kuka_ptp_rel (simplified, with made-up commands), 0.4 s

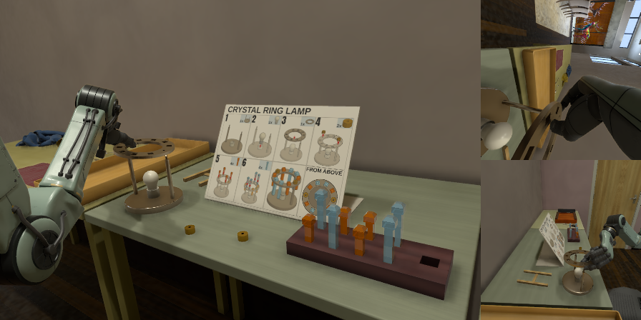R joints -44 6 122 25 -66 -88, 455 452 180, 74 38 -55, -44 90 3, 13, tips 23 34 148, 22 78 149, 8 54 76, -13 51 67. Torso joints 630. Base. Camera 137 -530 397, 57 77 -29, 79 -61 -9

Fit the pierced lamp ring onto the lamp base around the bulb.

PTP_REL {A1 -0.99, A2 0.11, A3 -0.63, A4 -2.41, A5 -0.75, A6 -1.70}
GRIP(0.0)
